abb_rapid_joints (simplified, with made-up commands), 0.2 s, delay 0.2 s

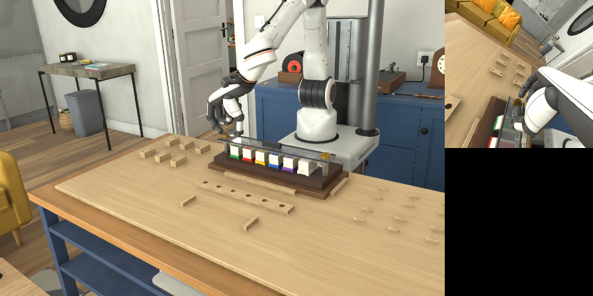R joints -5 2 113 -64 94 89, 495 -98 944, -1 0 -100, -17 -98 0, 13, tips 24 42 154, 25 91 156, 9 62 104, -14 57 91, -31 55 82. Torso joints 407. Base. Camera 1372 619 1358, -71 -60 -37, -62 78 -7
MoveAbsJ [-4.8,2.4,113.4,-64.4,93.6,88.7], v10, fine, tool0;
g_MoveTo 13.2;
Set_thumb [23.9,41.8,154.3];
Set_index [24.5,90.9,156.2];
Set_middle [9.2,61.6,104.2];
Set_ring [-13.7,57.0,91.3];
Set_little [-30.6,55.3,82.0];
Set_torso [407.0];
Set_base [0.0,0.0,0.0];

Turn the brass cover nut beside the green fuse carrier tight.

MoveAbsJ [0.5,-13.5,129.7,-55.9,56.2,62.8], v400, fine, tool0;
g_MoveTo 6.4;
Set_thumb [23.9,46.8,154.3];
Set_index [24.5,86.4,156.2];
Set_middle [8.3,61.5,105.2];
Set_ring [-13.7,57.0,93.2];
Set_little [-29.5,55.2,84.1];
